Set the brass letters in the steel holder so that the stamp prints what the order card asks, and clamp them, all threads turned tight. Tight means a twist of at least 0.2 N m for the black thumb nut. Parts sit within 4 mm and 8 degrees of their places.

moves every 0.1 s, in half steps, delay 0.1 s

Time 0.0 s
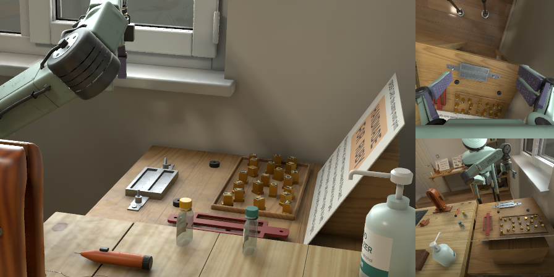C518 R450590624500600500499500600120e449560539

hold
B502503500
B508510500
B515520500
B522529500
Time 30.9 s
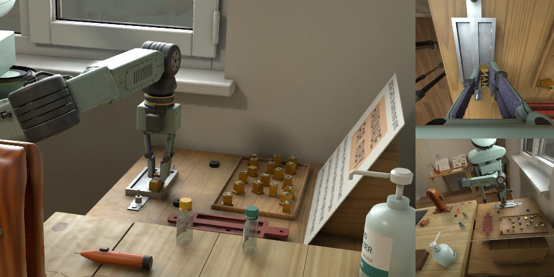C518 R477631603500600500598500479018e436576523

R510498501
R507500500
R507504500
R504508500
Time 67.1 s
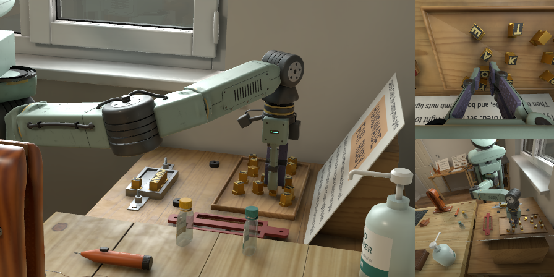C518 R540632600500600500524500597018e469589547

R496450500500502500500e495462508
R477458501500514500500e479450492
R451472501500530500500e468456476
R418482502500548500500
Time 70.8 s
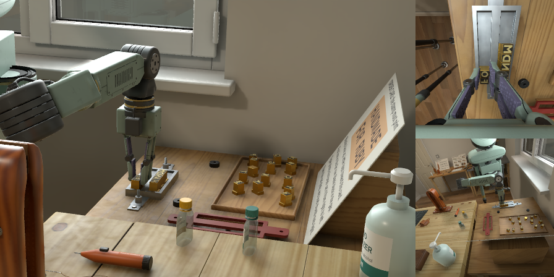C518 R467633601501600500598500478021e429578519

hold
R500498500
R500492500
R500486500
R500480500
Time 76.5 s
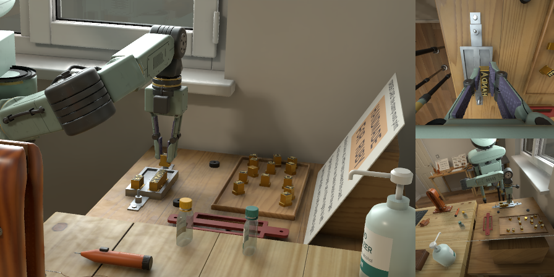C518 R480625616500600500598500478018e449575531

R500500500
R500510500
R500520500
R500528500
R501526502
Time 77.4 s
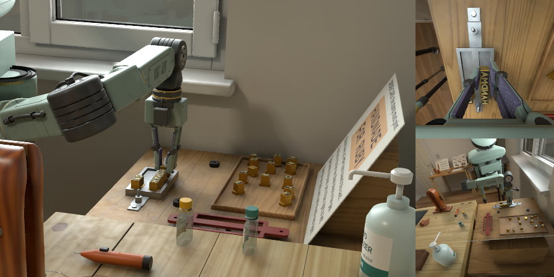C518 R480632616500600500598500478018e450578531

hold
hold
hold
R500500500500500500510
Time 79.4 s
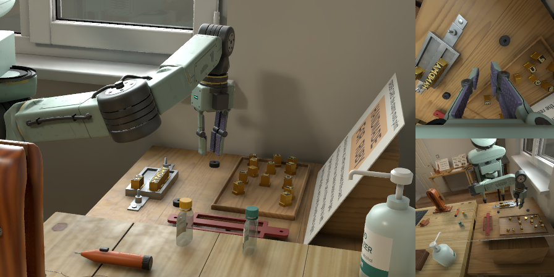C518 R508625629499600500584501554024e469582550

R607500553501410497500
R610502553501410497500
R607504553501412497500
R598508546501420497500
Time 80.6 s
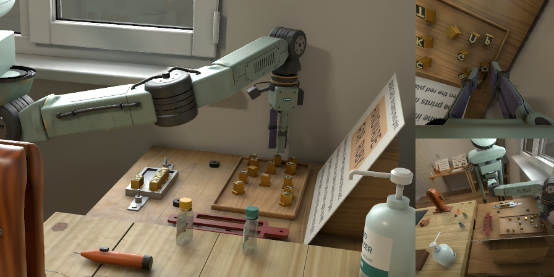C518 R547628648500600500487500599024e484586586

R496520500
R497526499
R500524500
R500518500
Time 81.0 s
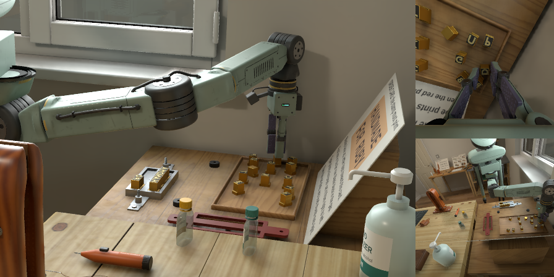C518 R546632648500600500487500599024e484588585

R500512500
hold
R500502500500498500491
hold
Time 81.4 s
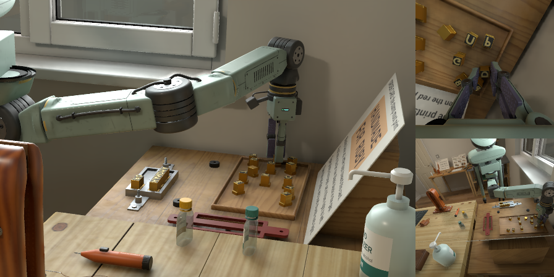C518 R546634648500600500487500599024e485589584

hold
hold
R500496500
R500484500500502500496
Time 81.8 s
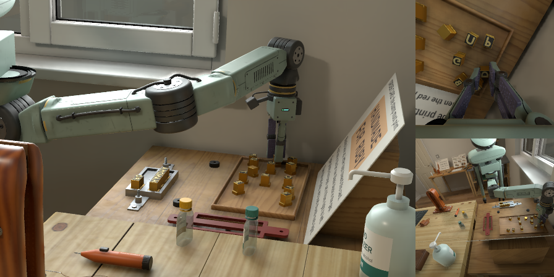C518 R546634648500600500486500599018e485589584

R500468500
R500456500
R496450498500502500500
R477458491500516500500
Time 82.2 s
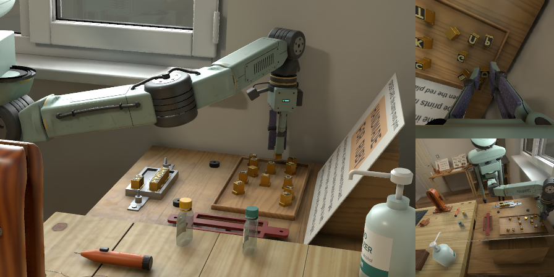C518 R546627648500600500487500599018e484587585

R455470481499536498500
R429484467500560500500
R408490459501578502500
R396492453501590502500
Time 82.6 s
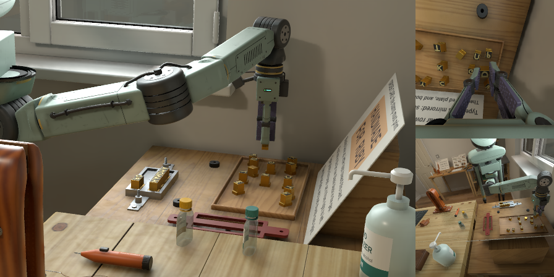C518 R535622643501600500518500598018e481583577

R394494454499590503500
R394496454500590504500
R392498453502592503500
R394500454501590502500
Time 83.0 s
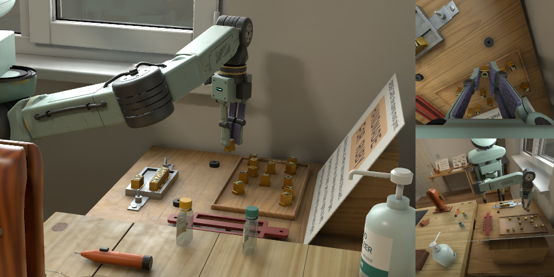C518 R514621634501600500573499568018e473579558

R392502453499592503500
R395502455499590503500
R398504456501588502500
R415510464501572502500e450502449
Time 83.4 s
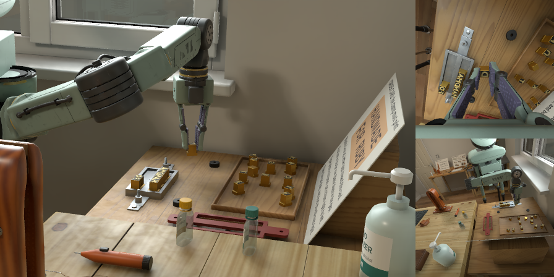C518 R492621624501600500599499511018e459572543

R437516472502554503500e471522462
R467518486500530504500e489520479
R488514496
hold
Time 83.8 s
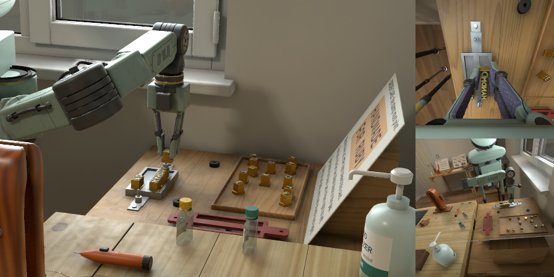C518 R481624619500600500598500478018e451573534

hold
hold
hold
R500510500
R500522500
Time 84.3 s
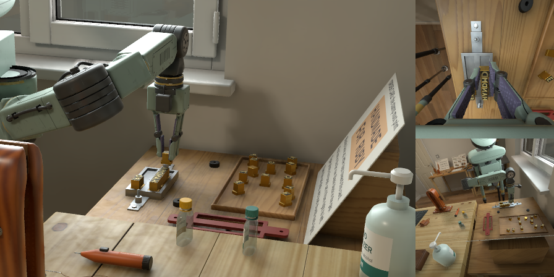C518 R481625619500600500598500478018e452574534

R500528500
R500526500
R500522500
R500520500
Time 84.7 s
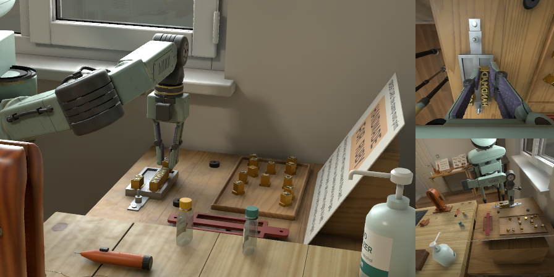C518 R481630619500600500598500478018e452576534

R501514497
R500508496
hold
hold
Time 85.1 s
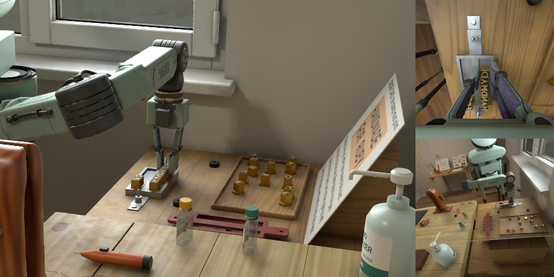C518 R481633619500600500598500478018e452577533

hold
R500500500500500500510
R500500500500500500506
hold
hold
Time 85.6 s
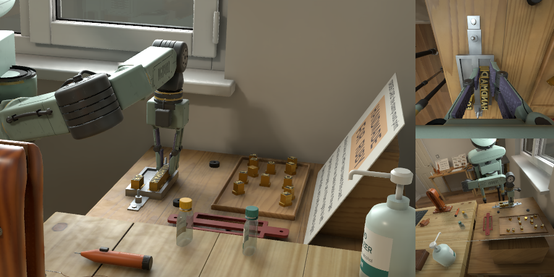C518 R481633619500600500598500478023e452577533

R500496500
R500490500
R500482500
R500476500
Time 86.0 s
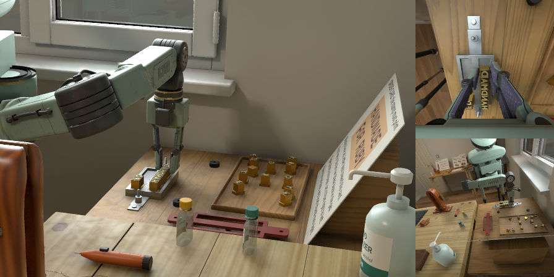C518 R481632619500600500598500478024e452577533

R505476497500510500500
R516478492500526500500
R532482487500550500500
R548486481500572500500e500498500
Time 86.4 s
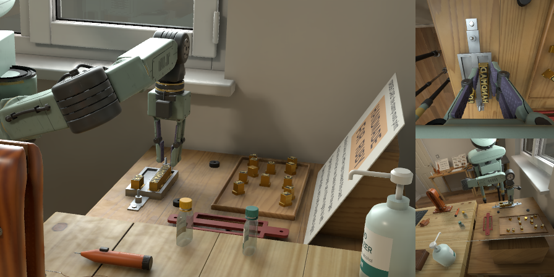C518 R482627618500600500596500470024e451574534

R554492477500586500500e504506500
R556496476500590500500
R553496475499590498500e500492504
R554494477499590498500e507506503
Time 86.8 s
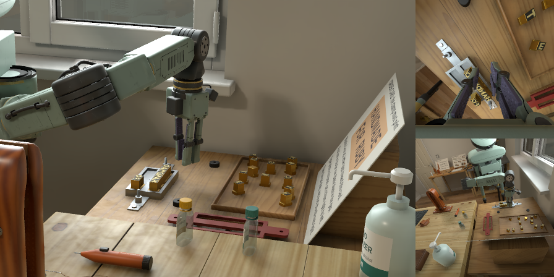C518 R493625614500600500564500423024e451572534

R556498476500590500500
R558498475500592500500e507496507
R556498476499590498500e512506507
R556500476499590498500e513504509
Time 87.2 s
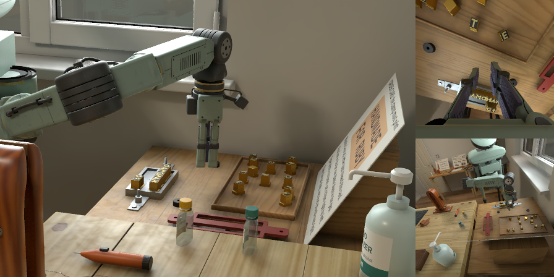C518 R504624609500600500504500400024e452572535

R556504476500590500500
R556502476500590500500e510494512
R548506479499580498500e517516508
R539512482499566498500
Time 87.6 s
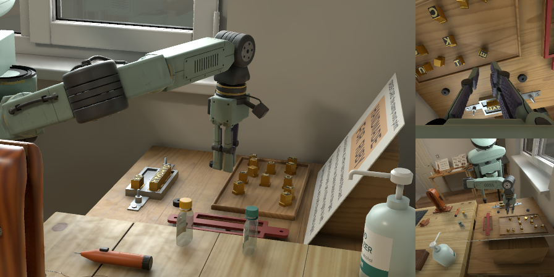C518 R516625604499600500444500417024e455572538

R525516491499542498500
R511516495
R503512498
R500506500500500500500
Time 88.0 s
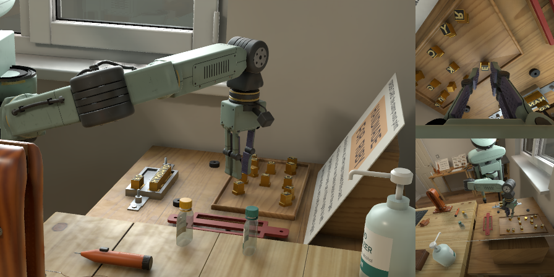C518 R521627601500600500420500440024e457574539

hold
hold
hold
R499508498
R499518498
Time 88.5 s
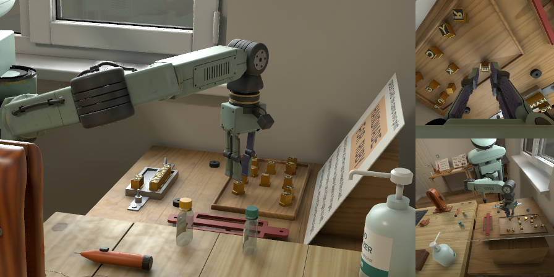C518 R521628601500600500420500440024e457575539

R499526498
R500524500
R500518500
R500510500
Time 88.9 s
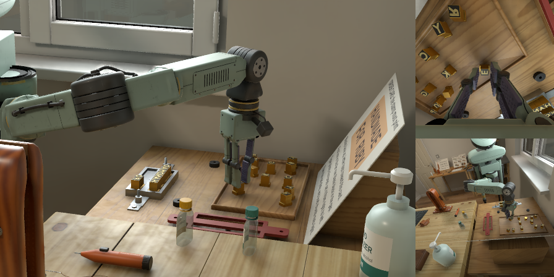C518 R521633601500600500420500440024e457576538

R500504500
R500502500502500499491
hold
R500500500500500500500
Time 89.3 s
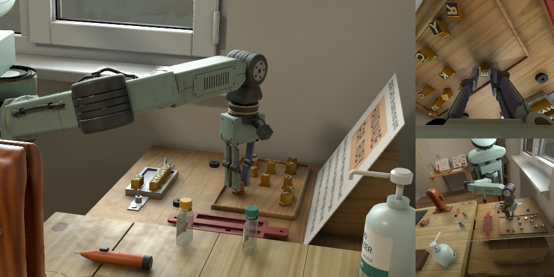C518 R521634601500600500420500440024e457577538

hold
R500496500
R500484500500500500496
R500470500
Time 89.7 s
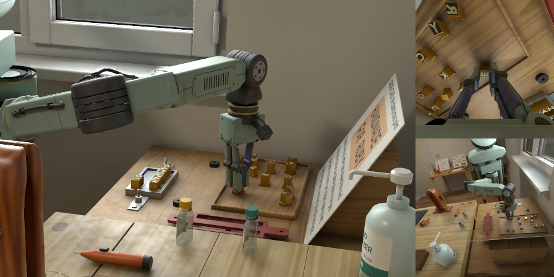C518 R521634601500600500420500440018e457577538

R500454500
R498450501500496500500
R490458506500482500500
R477472512500462500500
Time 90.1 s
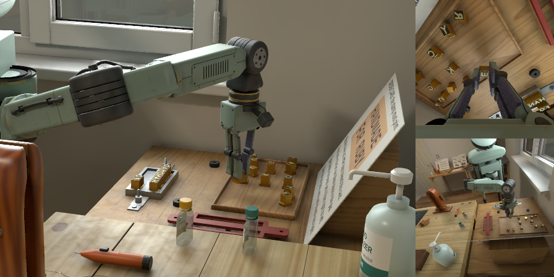C518 R521626601500600500421500439018e456573539

R462484519500438500500
R451490527500422500500
R446494530500412500500
R446496530498410501500e505526492
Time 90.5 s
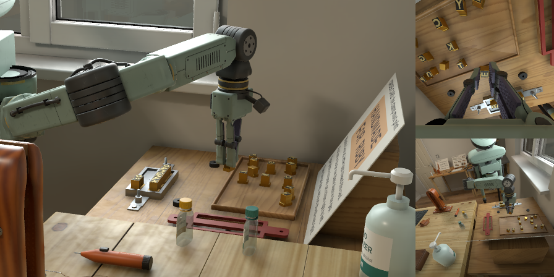C518 R514622605501600500450501413018e455574537

R446496530499408503500
R444498531501408502500
R444498531500408500500
R444500531500408500500e500498500
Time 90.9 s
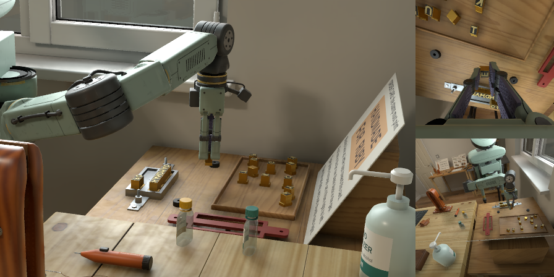C518 R503621611501600500513500401018e456579536

R446500530498408501500e500490504
R446502530499408503500
R446502530501410502500e505502504
R449504528501414502500e503496505
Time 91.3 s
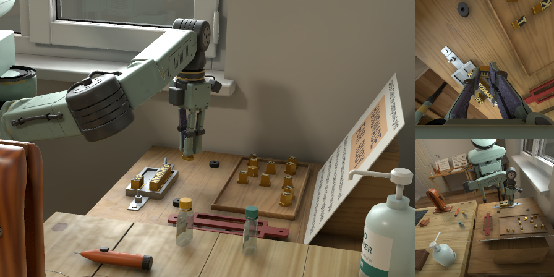C518 R491621618501600500571499430018e457579536

R456508524500428500500e508506505
R467514519500448500500e513518506
R485516510501472502500e508516502
R495514503
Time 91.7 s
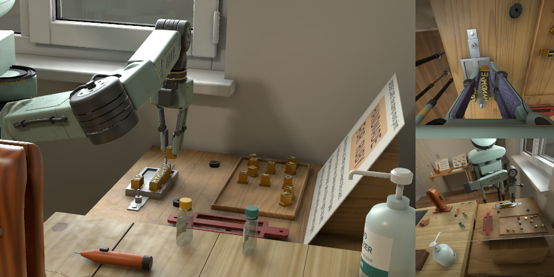C518 R482623623501600500597499474018e458580537

R500508500
hold
hold
R501510502
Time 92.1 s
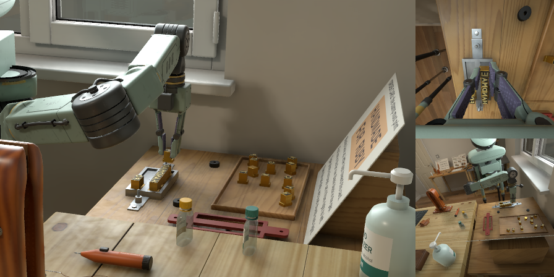C518 R482625623500600500598500478018e459582537

R501522502499500498500
R500528500
R500528500
R502522499
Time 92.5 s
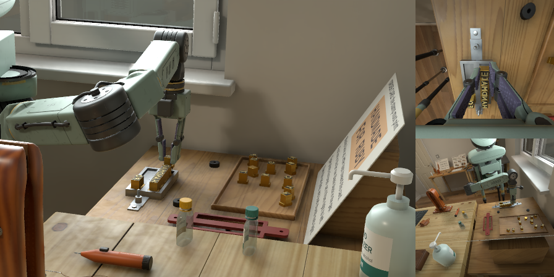C518 R482629623501600500598499478018e459583537

R500518500
R500512500
R500508500
R500504500
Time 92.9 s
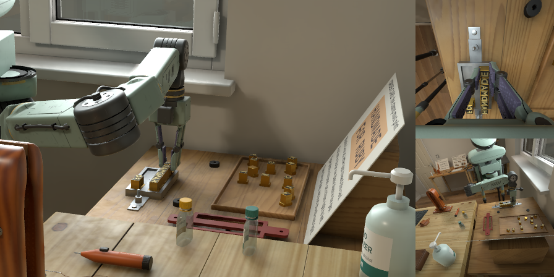C518 R482633623501600500598499478018e459585537

hold
hold
R500500500500500500510
R500500500500500500506
hold
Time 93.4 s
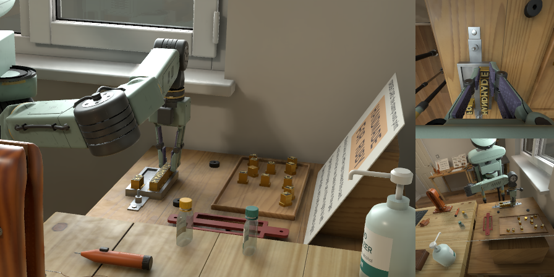C518 R482633623501600500598499478020e459585537

hold
R500496500
R500490500
R500482500
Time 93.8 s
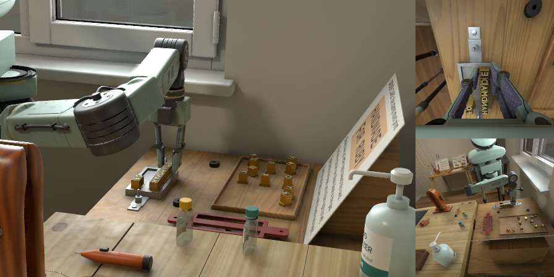C518 R482632623501600500598499478024e459585537

R500476500
R508476502500510500504
R520480506500528500500
R539486513500552500500
